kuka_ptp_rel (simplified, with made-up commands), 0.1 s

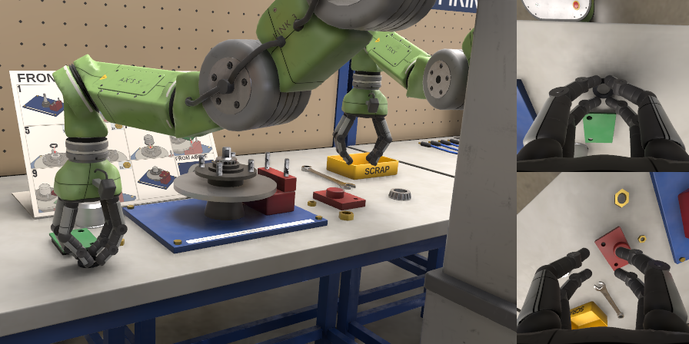R joints 15 -9 52 65 128 137 54, 483 -306 110, 0 0 -100, 52 86 0, 37, tips 18 -26 147, 18 26 147, -18 26 147, -18 -26 147. L joints 18 -27 65 53 36 -110 -73, 423 308 22, 0 -1 -100, 1 100 -1, 4, tips 19 9 146, 18 -10 146, -18 -10 146, -18 12 147. Torso joints 843. Base. Camera -394 571 364, 80 -55 -24, -56 -83 5

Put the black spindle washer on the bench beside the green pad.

R: GRIP(37.2)
L: PTP_REL {A1 0.11, A2 0.21, A3 -0.22, A4 -0.15, A5 -0.11, A6 0.23, A7 -0.22}
L: GRIP(0.0)
